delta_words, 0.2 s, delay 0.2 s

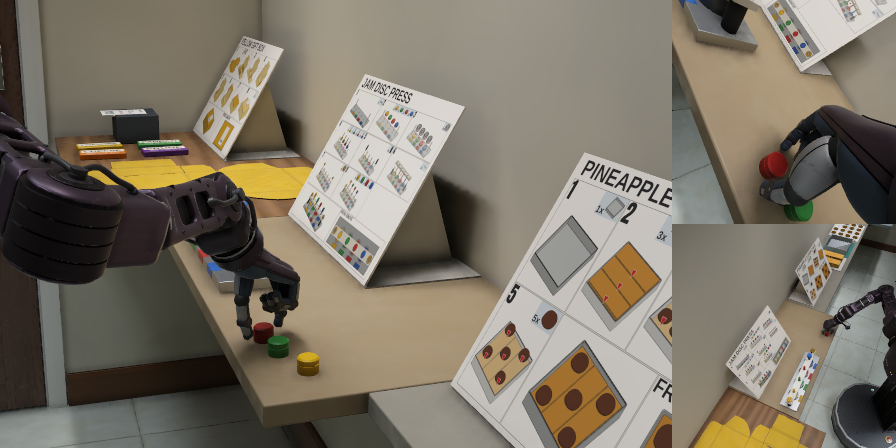R -86 441 1092, 0 100 -1, 67 0 75, 25, tips 12 13 105, 12 65 105, 6 36 62, -8 34 56, -18 33 50. Base. Camera 463, 0 27 96, 100 -1 0

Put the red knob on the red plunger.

R down 3 away 1 tipaway 0 close 5t500505500i500496500m500500500r500500499l500500499 B500500500
